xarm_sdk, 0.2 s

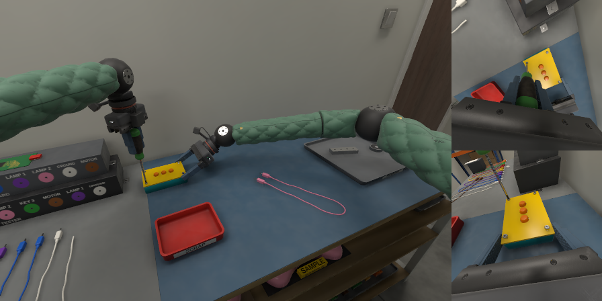R 912 24 32, 14 87 -47, 99 -15 0, 100. L 890 158 181, 0 -1 -100, 65 -76 1, 29. Base. Camera 267 210 487, 74 -44 -51, -53 -85 -4
right.set_servo_cartesian([912.0, 23.9, 32.3, -179.6, -62.1, 80.8])
right.set_gripper_position(771)
left.set_servo_cartesian([890.0, 157.8, 181.2, 179.6, 0.3, 40.3])
left.set_gripper_position(227)
base.move(0.0, 0.0, 0.0)

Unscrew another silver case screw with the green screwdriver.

right.set_servo_cartesian([912.0, 24.0, 31.7, -179.5, -62.0, 80.7])
right.set_gripper_position(677)
left.set_servo_cartesian([892.2, 156.4, 179.6, 180.0, -0.1, 69.3])
left.set_gripper_position(80)
